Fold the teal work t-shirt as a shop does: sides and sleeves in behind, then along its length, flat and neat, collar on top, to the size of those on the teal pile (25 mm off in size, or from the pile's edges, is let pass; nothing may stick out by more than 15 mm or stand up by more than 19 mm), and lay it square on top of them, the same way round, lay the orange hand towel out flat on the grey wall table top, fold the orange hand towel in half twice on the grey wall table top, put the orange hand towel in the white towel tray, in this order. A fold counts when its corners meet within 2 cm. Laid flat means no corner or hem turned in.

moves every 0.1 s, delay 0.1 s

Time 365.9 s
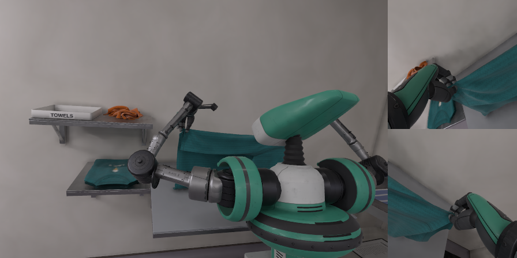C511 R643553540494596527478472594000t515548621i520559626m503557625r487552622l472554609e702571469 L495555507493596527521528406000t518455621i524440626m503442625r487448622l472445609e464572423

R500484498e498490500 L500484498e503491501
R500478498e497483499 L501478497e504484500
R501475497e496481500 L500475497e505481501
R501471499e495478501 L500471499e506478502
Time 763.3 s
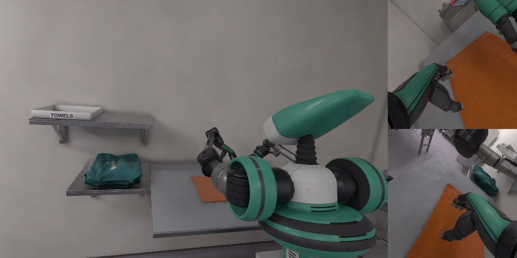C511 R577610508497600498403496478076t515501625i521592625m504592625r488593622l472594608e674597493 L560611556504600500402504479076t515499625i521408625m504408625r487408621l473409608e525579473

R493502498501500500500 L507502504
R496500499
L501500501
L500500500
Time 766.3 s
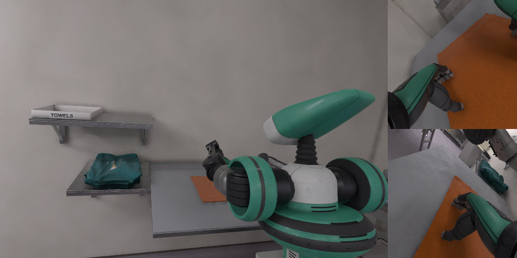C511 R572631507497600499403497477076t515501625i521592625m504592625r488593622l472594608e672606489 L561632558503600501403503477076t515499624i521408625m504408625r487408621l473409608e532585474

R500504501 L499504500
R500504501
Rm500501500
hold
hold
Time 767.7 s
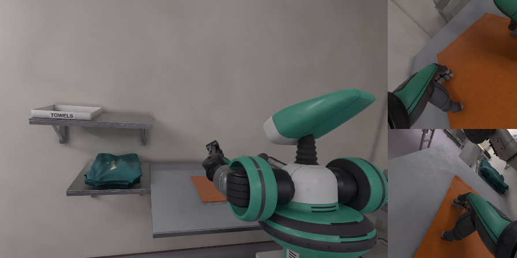C511 R572631507497600500403497477076t515501624i521592625m504592625r488593622l472594608e672606490 L561632558502600501403502478076t514499624i521408625m504408625r487408621l473409608e531586473

R500503500500500498500m499500500 L499504500499500501500t503499500
L499505500
R500504501
L499504500
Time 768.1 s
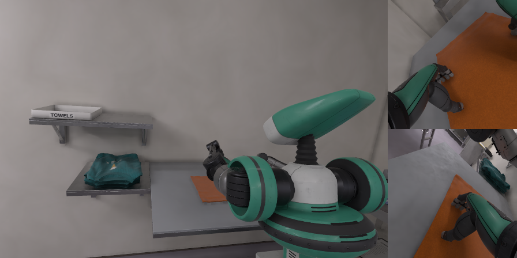C511 R572631507499600500403499477076t515502624i521592625m504593625r488593622l472594608e671605490 L561632558501600500403501478076t515498624i521408625m504407625r487408621l473409608e532585474

Lt502500500i499500500m500501501
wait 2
L499505500m499501500
Lt502500501i500501500
Ri501499501m500499501
hold
Rt500500499
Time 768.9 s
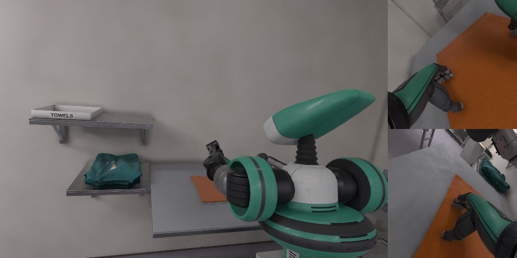C511 R572631507499600500403499477076t515502624i521592626m504593625r488593622l472594608e672605490 L561632558501600500403501478076t515498625i521408625m504408625r487408621l473409608e532585474

hold
Lt503501500i501500500m500501500
hold
Rt500500501i500500499
L499505500499500500500
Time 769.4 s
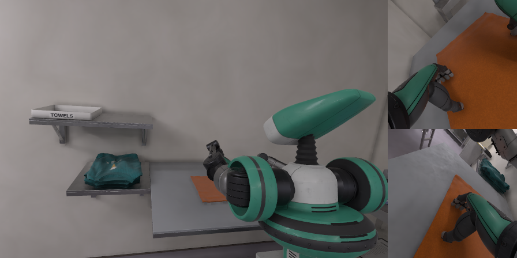C511 R572631507498600500403499477076t515501623i522592626m504592625r488593622l472594608e672605490 L561632558501600500403501478076t515498625i521408625m504408625r487408621l473409608e532585474

Ri499500499 Lm501500500
Rt500502500i499499500r500496500l500497501 Lt501499500i500501500r500504500l499501500
Rt500508501i500496501m500499500r500494500l500495502 L499504500500500500500t500492500i500505500m500503500r500506500l499503501
Rt500513501i500493501m500497500 Lt500485500i499509500m500505500
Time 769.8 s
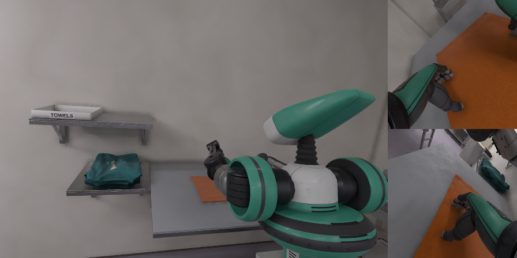C511 R572631507499600500403499477076t515502624i521592625m504592625r488591622l472592608e672605490 L561632558501600500402501478075t515498624i521408625m504408625r487410621l473411609e533584474

Rt500516500i500492500m500496499 L499505500t501480500i499511501m500506500r500504500l500501500
Rt501522499i500490500m500494500 Lt501476498i499513500m500509500r500504500l500502499
Rt502526496i500487499m500491499r500497500l500497500 Lt501484498m500508499r500507500l500504499
R500504500t502522496i500487499m500490500r500493500l500493500 L500505501t501491499i500509499m500508500r500509500l499506499
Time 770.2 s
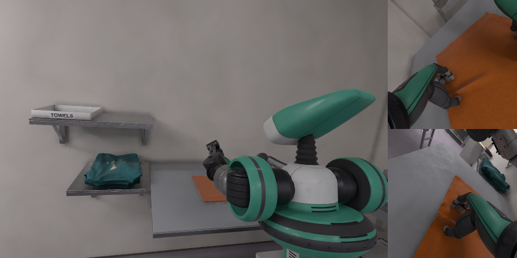C511 R572631507499600500403499477053t515518624i521583626m504588625r488587622l472589609e672605490 L561632558500600500402500478046t515478624i520420626m504416625r487416621l474417611e532585474

Rt501511498i500489499m500490500r500489500l500489500 Lt500499500i501507499m500508500r500511500l499508498
Rt500501499i500494499l500493500 Lt500501500i500505499m500505500r500507500l499505499
Rt499490502i500501500m500499501r500498500l500499500 Lt499506500i500499500m500501500r501500500l500499500
Rt499482503i500508501m500504501r500504500l500505500 Lt499512501i500493501m500496501r500493500l500494500
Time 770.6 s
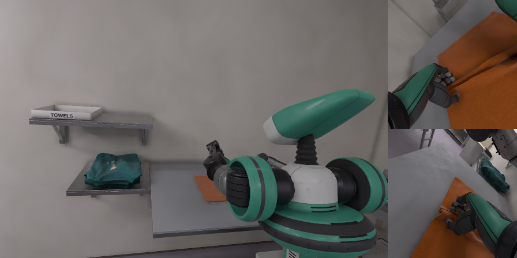C511 R572631507499600500403499477027t516533622i521572624m504577624r488576622l472578610e672605490 L561632558501600500402501478034t516474623i521427624m504424624r487426622l473425609e532585474

Rt499481503i500509501r500506500 Lt499513502i500492501m500495501r500492500l500492500
Rt499483502i500509501m500505501 Lt500513502i500492501m500495501
Rt500486500i500506500m500504501 Lt500510500i500494500m500496500
Rt500489500i500505500 Lt500509500m500497500
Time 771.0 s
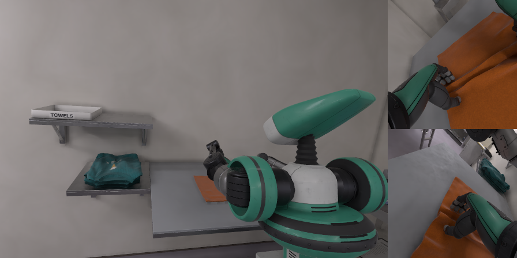C511 R572631507499600500403499477051t515515625i521581626m504580625r488582622l472583610e672605490 L561632558501600500402501478051t515485625i521419626m504419625r487419622l473417609e532585474

Rm499503501 Li501497500
Rt500502500i500501500m500501500r500495500l500496500 Lt501498500i500501500m500500501r500505500l500505500
Rt501513500i500495500m500498500 L499505500t501488499i500505500m500502500
Rt501525497i500488499m500494499r500495500 Lt502479497i500510499m500505499
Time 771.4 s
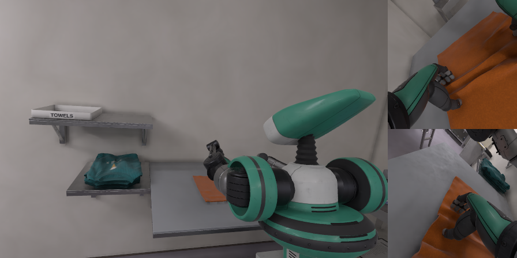C511 R572631507499600500403499477059t515508624i521584625m504581625r488580622l472581610e672605490 L561632558501600500402501478057t514489624i521417625m504418625r487421622l473419609e532585474

Rt503535493i500483498m500491499 Lt502473495i500513499m500507499
Rt503532491i500483497m500489498r500496500l500496500 Lt502474494i500515498m500509499r500503500l500503500
Rt501516495i500488498m500490499r500493500l500492500 Lt501486497m500508500r500505500l500505500
R500503500t500501500i500494499r500491500l500491500 Lt500495500m500507500r500507500l500507500
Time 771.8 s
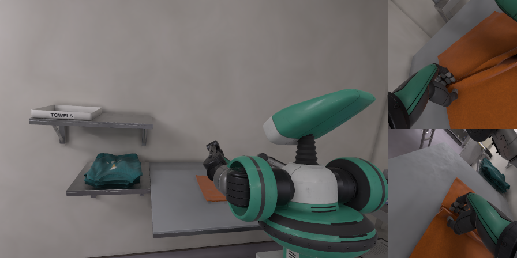C511 R572631507499600500403499477014t517541619i521569624m504572623r488575622l472577610e672605490 L561632558501600500402501478017t517461619i521431624m504426624r487424622l473423609e532585474

R500504500t499495503i500496500m500496501r500492500l500492500 L499504500t499504502i500503500r500508500l500507500
Rt500493503i500499500l500495500 Lt499506503i500501501r500506500l500506500
Rt500493503i500500501r500496500l500496499 L499505500t499507503i500500501r500505500l500505500
Rt500494502r500497500l501497499 Lt499507503i500499501m500501501
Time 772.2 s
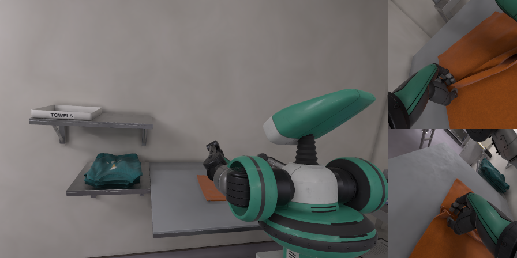C511 R572631507499600500403499477015t516537621i521566624m504567624r488566622l472568610e672606490 L561632558501600500402501478015t516463621i521434624m504431624r487433622l473431609e532585474

Rt500494502i500501501m500500501 Lt499506502r500503500l500503500
R501505500t500495502 Li500498501r500501500l500501500
Rt500493502i500502501m500502501r500503500l500503501 Lt499507502i500497501m500500501r500498500l500498500
R501505501t500491502i500504501m500504501r500506500l500506501 Lt499510502i500496501m500498501r500494500l500494500
Rt500491501r500507500l500507500 Li500495501r500494500l500494500
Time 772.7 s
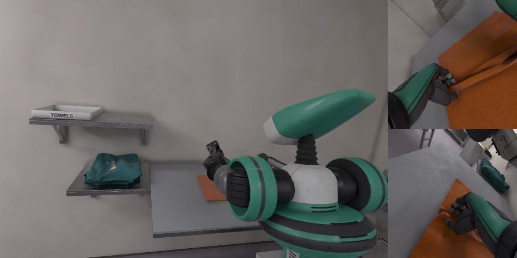C511 R572631507498600500403499477020t515532623i521566625m504567624r488565622l473567609e672605490 L561632558501600501402501478020t515468623i521434625m504431625r487434622l473432609e532585474

R501504501t500490501i500505500m500504501 L498505500t500510501i500495501
Rt500491501m500504501 Lt500509501i500495501r500498500
Rt500492501i500504500 Lt500509500i500495500m500498500
Rt500493501i500503501
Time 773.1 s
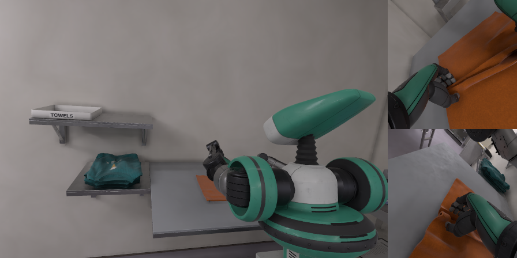C511 R572631507499600500403499477030t515525624i521570625m504570625r488571622l473573609e672605490 L561632558501600501402501478030t515475624i521431625m504430625r487429622l473427609e532585474

Rt500498501m500501501r500496500l500496500 Lt501499500i500501500m500500501r500505500l500505500
Rt500508499i500497500m500499500r500495500l500495500 Lt501490499i500506500m500503500r500507500l500506500
R500504500t501518496i500492498m500496499 Lt502480496i500511498m500505499
Rt502524493i500488497m500494498 L499505501t503472491i500515496m500507497
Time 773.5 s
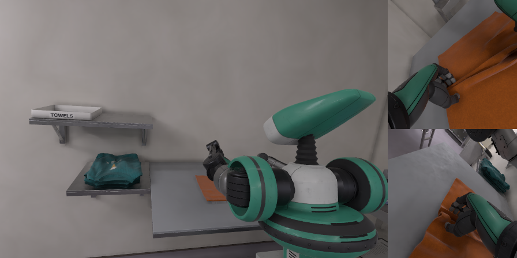C511 R572631507499600500403499477030t515526624i521570625m504570625r488568622l473569609e672605490 L561632558501600501402501478027t515473623i521433625m504431625r487434622l473432609e532585474

Rt503526490i500486496m500492498r500498500l500498500 Lt503475491i500514496m500507498r500502500l500502500
Rt502518493r500497500l500497500 Lt501486494i500509497r500502500l500502500
Rt502518493i499486497m500493499 Lt501484493i499512496m500506499r500502500l500503500
R500504500t501517493i499486496r500498500l500498500 L500504500t501484494m500506499r500503500l500503500
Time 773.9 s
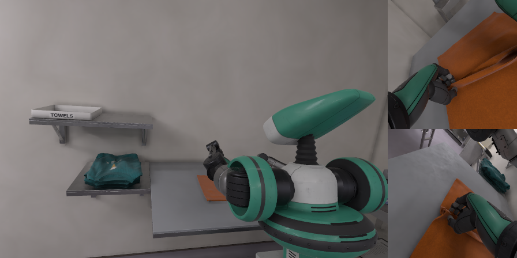C511 R572631507499600500403499477009t517542620i521566624m504565624r488564622l473566609e672605490 L561632558501600500402501478007t517458620i521438624m504436623r487437622l473435609e532585474

Ri500485496m500492498r500498500l500498500 Lt501486495i499512497
Rt501514494i500487496r500497500l500496500 L500505500t501488495i499511497r500502500l500502500
Rt501517492i500486495m501492498 Lt501483493i500515496m501507499r500502500l500502500
Ri499485495r500498500 Lr500502500l500502500
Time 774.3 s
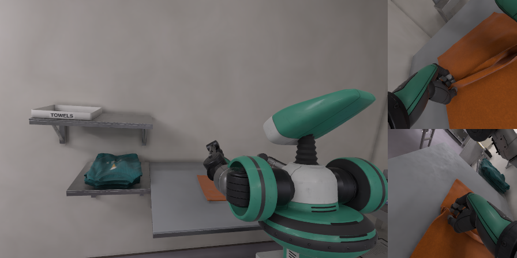C511 R572631507499600500403499477005t518543620i521563624m504563624r488561622l472563609e672606490 L561632558501600500402501478006t517458621i521438624m504437624r487440622l473438609e532585474

R501505500t501518491r500498500 L499505500t502480491i499516495m501507498r500502500
Rt501519491i500484495m500492498l500499500 Lt502478490i499517494m500508497r500503500l500502500
R501504501i500484495 Lt502478489i499518494l500502500
Rl500499500 Lt502478489m500508497
Rt501520490i499483494m500491497r500498500l500499500 L499505500t502477489l500502500
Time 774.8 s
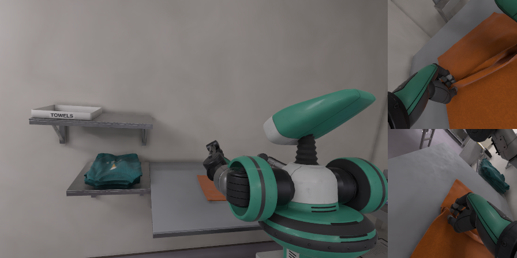C511 R572631507498600500403499477004t518543620i521563625m504562624r488560622l472561609e672606490 L561632558501600501402501478004t517458621i521439625m504439624r487443622l473440609e532585474

Rl500499500 L499505500m500508497r500501500
Lt502476488i498519493r500502500
Rt501521490l500499500 Lm501509497l500501500
Lt502476488
Ll499501500
Ri500482494m501491497 Lt502475488i500520493r500501500
Ll500501500
Rt500513494i500487496m501494498r500501499l500502500 Lt501483493i500515495m500505498r500499500l500498500
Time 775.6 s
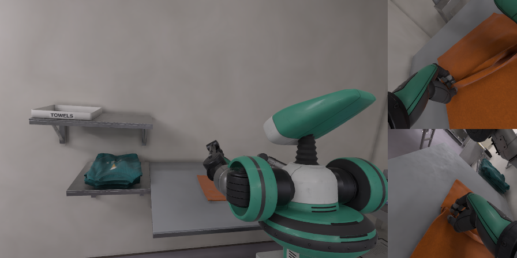C511 R572631507498600500403499477004t517544621i520563625m504562625r488558622l472559609e672606490 L561632558501600501402501478003t517458622i521439626m505441625r487445622l472443609e532585474

Rt498498501i500495499m500499500r500504500l500505500 Lt499499499i500505498m500500499r500494500l500494500
Rt498487503i501501500m500503500r500507500l500508500 Lt498510502i500498499m500496500r500492499l499491500
Rt497485503i501502500m500504500 Lt498512502i500497499m500496500r500492500l500493500
Rt497486503m500504501 Lt498512503m500496501
Rt498488502i500503501m500504502r500502500l500502500 Lt498511502i500497501m499496501r500497500l500497500
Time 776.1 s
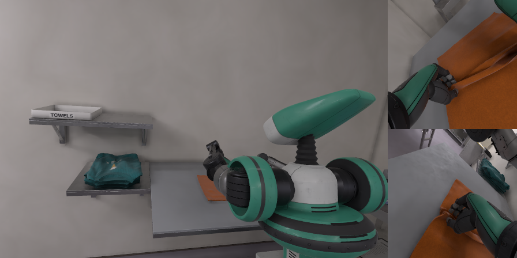C511 R572631507498600500403499477014t516535623i521564625m504563624r488564622l472566609e672606490 L561632558501600500403501478012t516465623i521438625m504438625r487438621l472435609e532585474

R500504500t498487501i500506500m500507501r500504500l500503500 Lt498512501i500494501m499493501r500496500l500496500
Rt499487501i500506500l500503500 L499504501t499512501i500494501m499493501r500497500
R500504501i500506500m500507501
Rt500490500i500506500m500507501r500503500l500504500 Lt500509500i500494500m500494500r500497500l500497500
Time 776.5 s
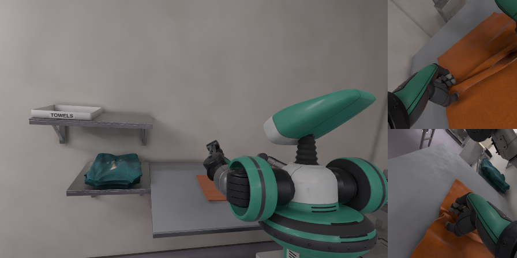C511 R572631507499600500403499477029t514524624i521568625m504568625r488568622l472570609e672605490 L561632558501600500402501478026t514474624i521434625m504433625r487433622l472431609e532585474

R501503500t500491500i500506500m501507501r500503500 Lt500508500i500493500m500494500r500496500l500496500
Lm501494500r500497500
R500503500t501499500m500503500r500500499l500499500
Rt501511499i500496500m500498500r500496500l500496500 Lt501496500i500501500m501500500r500504500l500504500
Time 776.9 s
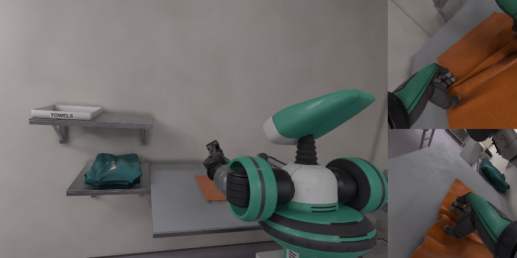C511 R572631507499600500403499477043t514516624i521574625m504574625r488571622l472573609e672605490 L561632558501600500403501478038t514481624i521428625m504427625r487429622l472427609e533584474

Rt502521497i500491499m500494499 L499503500t501486498i500507499m500504500
Rt503530493i500486498m500492499 Lt502477495i500512498m500507499
Rt503524493i500488497m500493498 L500504500t502475493i500513497m500507498
Rt501512496i500493498m500495499r500498500l500498500 Lt502484495i500508498m500505499
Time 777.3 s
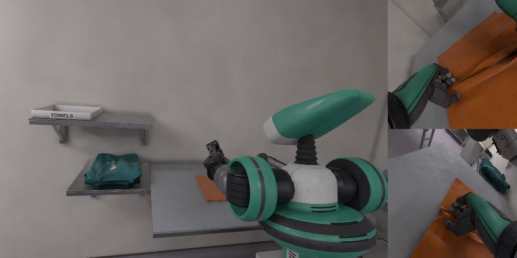C511 R572631507499600500403499477019t516534622i521567624m504569624r488568622l472570609e672605490 L561632558501600500403501478024t515470623i521433624m504430625r487433622l472431609e532584474

R500503500t500499501i500499500m500500501r500501500l500501500 L500503499t500498500i500501500m500501500r500499500l500499500
R500503500t499487504i500506502m500505502r500505500l500505500 Lt499512503i500494501m500496501r500495500l500495500
R500504500t498479505i500510502m500508502r500508500l500508500 L499504500t499519504i500490502m500493502r500493500l500493500
Rt498479504i500511502m500509502r500507500 L500504500t499520504i500490502m500493502r500494500
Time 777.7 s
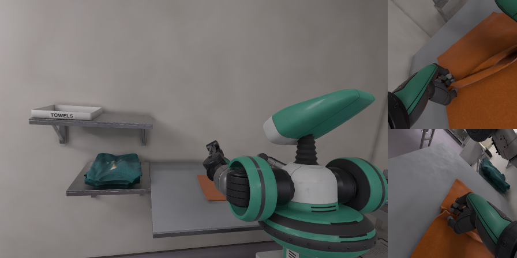C511 R572631507499600500403499477012t516539621i521564624m504566624r488568622l472570609e672605490 L561632558501600500403501478012t516462621i521436624m504433624r487432622l473430610e532585474

Rt499482502i500510501m499508502 Lt499517503i500490502m500494502
Rt500486501i500508500m499507501 Lt500512501i500492501m500495501
Rt500489500 Lt500509501
Rt500490500i500505500m500506501r500502500l500502500 Lt500508500i500495500m499496500r500498500l500498500
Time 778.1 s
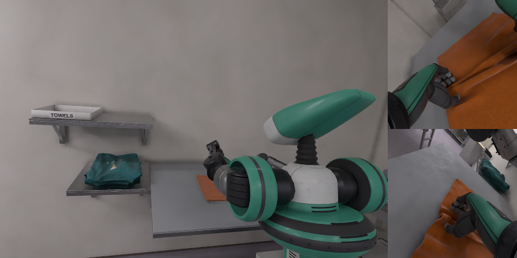C511 R572631507499600500403499477041t515519624i521575625m504574625r488575622l472576609e672605490 L561632558501600501402501478039t515480624i521426626m504426625r487426622l473424609e532585474

R501504501t500490500i500505500m500507501r500503500l500504500 Lt500509500i500494500m499494501r500496500l500496500
Rt500490500i500507500m500509501r500505500l500505500 L499504501t501509500i500493500m499494501r500496500l500496500
Rt501491500i500507500m500509501r500505500l500505500 Lt501510500i500492500m500492501r500495500l500495500
R500503500t501494500m500508500 Li500493500m500493500
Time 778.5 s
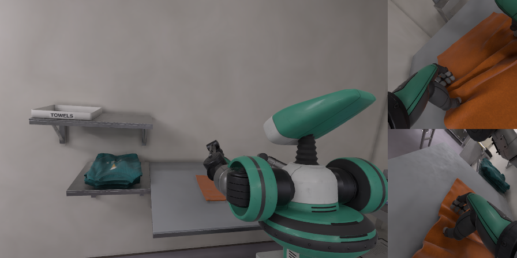C511 R572631507499600500403499477055t515510624i521581625m504579625r488578622l472580609e672605490 L561632558501600500402501478051t515487624i521421625m503422625r487423622l473421610e532585474

Rt501500500i500502500m500503500r500500499l501500500
Rt500510500i500495500m500497500r500496500l500496500 L500503500t500495500i500501500m500501500r500503500l500504500
Rt501521499i500490500m500493500 Lt500485500i500508500m501506500r500505500
Rt502530496i500485499m500490499l500497500 Lt501475497i500513499m501509499r500504500
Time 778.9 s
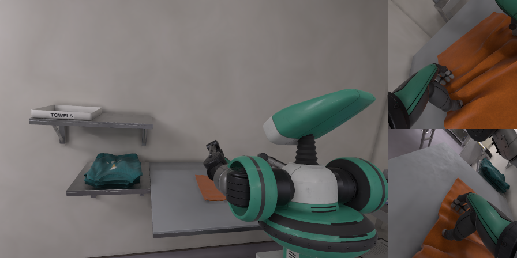C511 R572631507499600500403499477062t515507624i521584625m504584625r488579621l473581609e672605490 L561632558501600500403501478062t515492624i521415625m504417625r487420622l473418610e533584474

Rt502525496i500487499m500492499r500498500l500498500 L500504499t502470494i500516498m500510498
Rt501513497m500494499r500496500l500496500 Lt502480496m500507499r500502500l500502500
R500503500t499498501i500499500m500500501r500499500l500499500 L499504500t500497499i500502500m500501500r500499500l500499500
R500504500t498483503i500509501m500506501r500505500l500505500 L499504500t499517503i500491501m500493501r500495500l500495500
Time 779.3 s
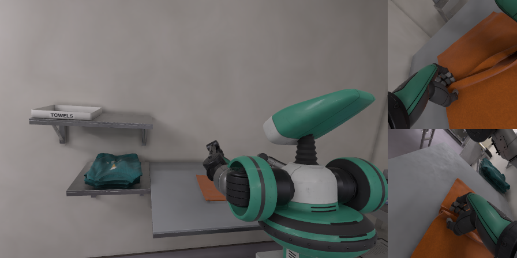C511 R572631507499600500403499477022t517536621i521570624m504574624r488575622l472577609e672605490 L561632558501600500402501478020t517463620i521430624m504427624r487424622l473422610e532585474

Rt498476504i500513501m500510502r500510500l501507500 Lt498526504i500486501m500489501r500491500l500494500
Rt499477502i500514501m500511501 Lt499524503i500486501m500489501l500494500
Rt500480501i500512500m500509501l501504500 Lt499520502i500488501m500491502l500496500
Rt500485500i500508500m501507501l500503500 Lt500515500
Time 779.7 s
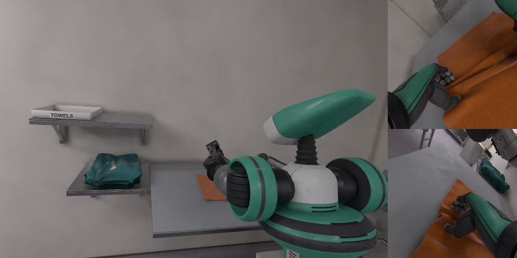C511 R572631507499600500403499477048t515517624i521580625m504581625r488583622l473583609e672605490 L561632558501600500402501478048t515482624i521420625m504419624r487417622l473417610e532585474

Rt500489500l500503500 Lt500512500i500495500m500496501
Rt500491499i501504500m501505501r500502500l500503500 Lt501510499i500495500m500495500r500498500l500498500
Rt500493499i501504500m500506501r500504500l500503500 Lt501508500i500495500m500494500r500497500l500497500
R500504501t501492499i500507499m500510500r500506500l500505499 L499504500t501508499i500493499m500491500r500494500
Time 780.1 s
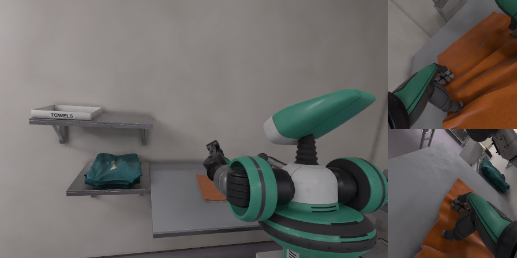C511 R572631507499600500403499477068t515504624i521588625m504585625r488584622l473587609e672605490 L561632558501600501402501478068t515497624i521413625m504414625r487416622l473414610e532585474

R500503501 Li500494499m500492500l500496499
Rt501494500i500507499m500511500r500505500l500505498 Lt500507499i500492499m500490500r500493500l500494498
Rt500495500i500506500m499509500r500504500 Lt500505500
L500503500t500503500
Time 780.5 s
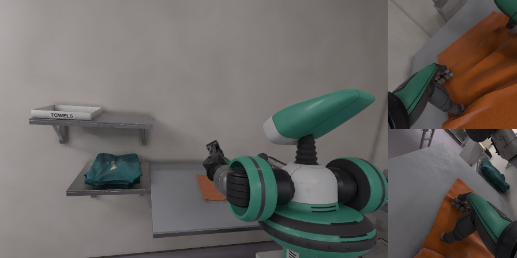C511 R572631507499600500403499477081t516498624i521593625m504593625r488590622l473592608e672605490 L561632558501600500402501478082t515503623i521406625m504406625r487409622l473409609e532585474

R500502500t500498500m499505501r500502500
Rt500501500i500501500r500499500l500499501 Lt500495501i500503501m500499500r500504500l500503501
Rt500509502i500495501m500498501r500496500l500497501 Lt500489501i500507501m500503500
Rt500515501i500491501m500495500 Lt500484501i500509501m500504500l500503501
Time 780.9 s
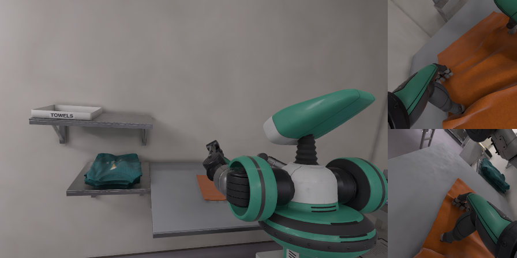C511 R572631507499600500403499477086t515497624i521596625m504598625r488593622l473594607e672605490 L561632558501600500403501478084t515503624i521404625m504404625r487408622l473407608e532585474

R500503500t500521501i500488501m500493500l500498501 Lt500485501m500504500
Rt500519500 Lt500490500i500506500m500504500r500503500l500502501
Rt500512500i500493500m500494500r500497500l500497501 Lt500495500m500504500r500505500l500504501
Rt500505499m500495500r500494500l500494501 Lt500499500m500504500r500506500l500505501
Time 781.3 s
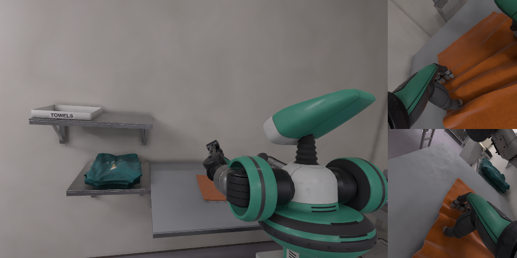C511 R572631507499600500403499477060t515514625i521585626m504592625r488589622l473592608e672605490 L561632558500600500403500478065t515491625i521412626m504408625r487412622l473409609e532585474

Rt500501499i500496499m500494500r500492500l500492501 Li500503500m500504500r500505500l500505500
Ri500496499m500494500r500492500l500493500 Lr500504500l500503500
Rm500495500r500493500l500494500 Ll500502500
Ri500497500m500496500r500495500l500496500
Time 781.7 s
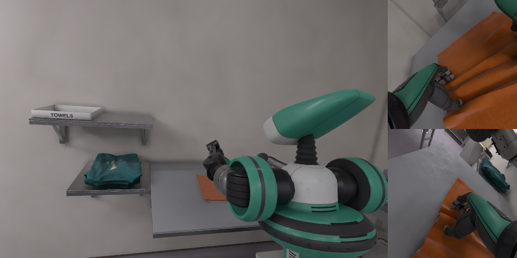C511 R572631507499600500403499477053t515515624i521581625m504585625r488581622l473582609e672605490 L561632558500600500402500478062t515491625i521415625m504412625r487418622l473416609e532585474

Rm500497500r500496500l500497500 Lt500501500l500501500
Rt501500500l500497500
R500502500m500498500r500498500
R500500500l500498500 L499501500r500501500
R500496500 L499497500
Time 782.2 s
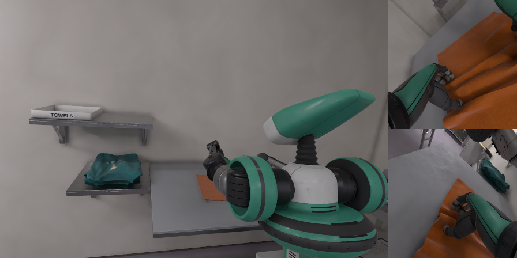C511 R572631507499600500403499477050t515515624i521579625m504582625r488576622l473577609e672605490 L561632558500600500402501478062t515491625i521415625m504413625r487418622l473417609e532585474

R500490501m500499500r500499500 L499491500
R501485500i500499500 L499486500
R501484500t499495500i500505500m500502500r500509500l500509500 L499484500t500503500i500497500r500493500l499498500
R501486500t499489500i500511500m500508500r500513500l500512500 L499486499t500508500i500491500m500494501r500487500l500491499
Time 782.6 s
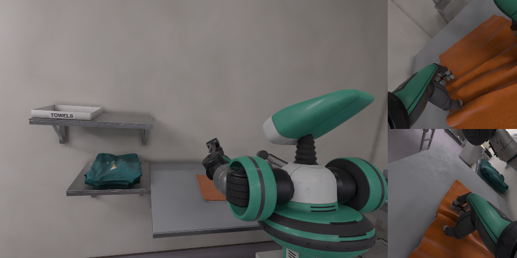C511 R573627508499600500403499477050t516515624i521578625m504581625r488575622l473577609e671604491 L560628558501600500402501478062t515492625i521416626m504413625r487419622l473417609e531584474

R500489500t499486500i500514500m500512500r500515500l500515498 L500489499l500491498
R500493500t500489500r500512499 L500493500m500495500
Rl500506498 L500496500l500497499
hold
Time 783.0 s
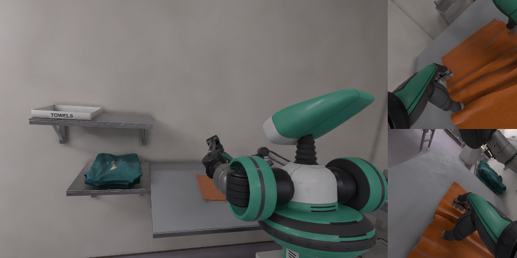C511 R573623508499600500403499477076t515501624i521592625m504592625r488592622l472592608e671602492 L560624558501600500402501478077t515499625i521407626m504407626r487407622l473410609e531582474

Rr500501500
hold
R500500499
R501499498 L501500498 B501500500
R501499495 L502500495 B504500500
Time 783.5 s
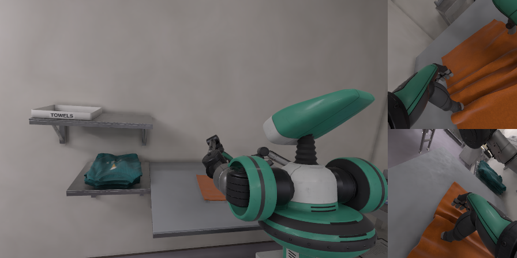C511 R573623508499600500403499477078t515500624i521593625m504593625r488594621l472595607e671602492 L560624558501600500402501478078t515500625i521407626m504407625r487406622l473406607e531582474

R502500492 L502500493 B508500500
R502501490 L501500491 B511500500
R503501489 L502501489 B513500500
R503500487 L502500487 B514500501
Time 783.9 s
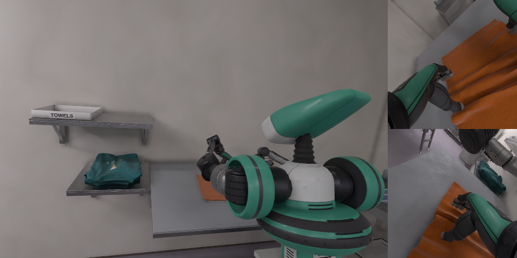C511 R573623507499600500403499477078t515500624i521593625m504593625r488594621l472595607e672603494 L560624558500600500402500478078t515500625i521407626m504407625r487406622l473406607e525586475

R503499487 L503499487 B514500501
R502499488 L502499488 B513500500
R502499490 L502500490 B511500500
R502500493 L501500493 B508500500
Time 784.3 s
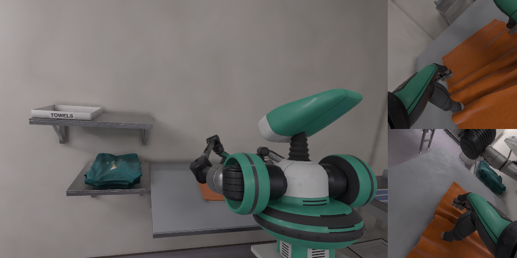C511 R573623508499600500403499477078t515500624i521593625m504593625r488594621l472595607e672603498 L560624558500600500402500478078t515500625i521407626m504407625r487406622l473406607e518591477

R501500496 L501500495
L501499497
hold
hold
